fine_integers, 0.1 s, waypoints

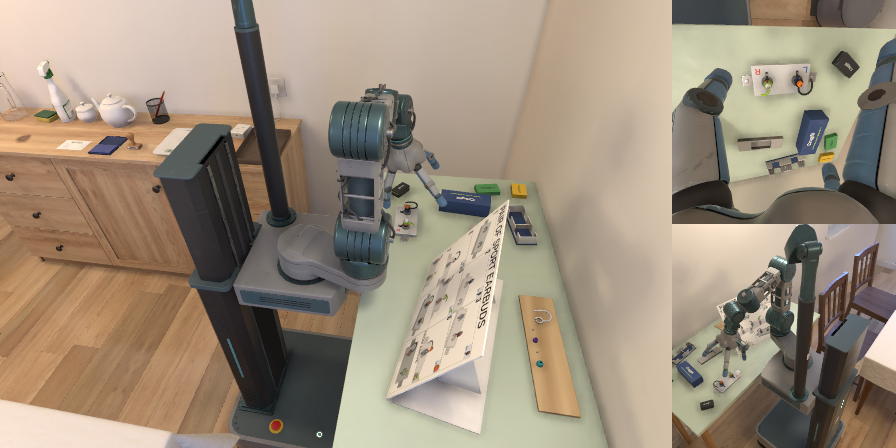R 304 252 171, 20 21 -96, 67 68 29, 160, tips 0 -90 158, 125 0 138, 0 93 157, -124 0 138. Base. Camera 319 -704 864, -18 73 -66, 98 20 -5
30438,25235,17128,11395,27855,4190,16040,0,-9028,15824,12465,0,13753,0,9313,15721,-12401,0,13815,0,0,0

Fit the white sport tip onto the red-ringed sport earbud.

30454,25253,18226,11372,27749,4420,16040,0,-9391,15747,12481,0,13786,0,9369,15716,-12383,0,13852,6,1,0
